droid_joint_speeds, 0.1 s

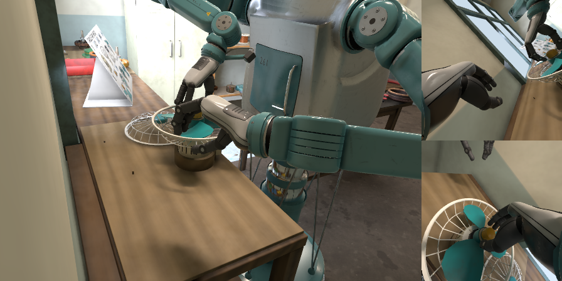R joints 111 15 -109 132 52 -80 109, 377 -1 161, 0 -1 -100, 96 28 0, 41, tips 15 19 124, 21 75 125, 4 75 126. L joints 24 63 -21 109 -48 36 111, 490 213 206, 35 -60 -72, -36 62 -70, 28, tips 15 -25 125, 21 -68 125, 4 -69 125. Torso joints 278. Base. Camera 684 630 440, -44 -77 -46, -89 46 6

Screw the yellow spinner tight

[0.24, 0.56, -0.26, -0.15, 0.26, 1.75, -2.23, 0.57, 0.000, 0.000, 0.000, 0.000, 0.000, 0.000, 0.000, 0.000, 0.000, 0.02, 0.02, 0.01, 0.01, 0.01, 0.00, 0.02, 0.70, 0.000, 0.000, 0.000, 0.000, 0.000, 0.000, 0.000, 0.000, 0.000, -0.012, 0.000, 0.000, 0.00]
